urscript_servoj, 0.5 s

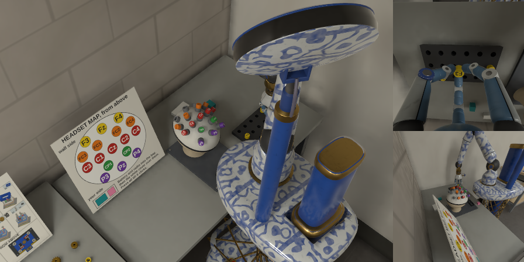R joints 54 33 12 130 -32 18 -82, 303 -248 848, -2 -6 -100, 36 93 -6, 15, tips 0 -15 146, 14 8 146, -14 8 146. Torso joints 575. Base. Camera -493 748 2331, 49 -37 -79, -61 -79 -1
servoj([0.9354, 0.5846, 0.2016, 2.2761, -0.5672, 0.3120, -1.4279])
rq_move(228)
set_thumb([0.000, -0.015, 0.146])
set_index([0.014, 0.008, 0.146])
set_middle([-0.014, 0.008, 0.146])
set_torso([0.575])
set_base([0.000, 0.000, 0.0000])

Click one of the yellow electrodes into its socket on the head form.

servoj([0.5237, 0.3452, 0.1958, 2.3140, -0.5515, 0.5987, -1.0682])
rq_move(255)
set_thumb([0.000, -0.003, 0.140])
set_index([-0.003, -0.001, 0.137])
set_middle([0.000, 0.000, 0.138])
set_base([0.000, 0.000, -0.0004])
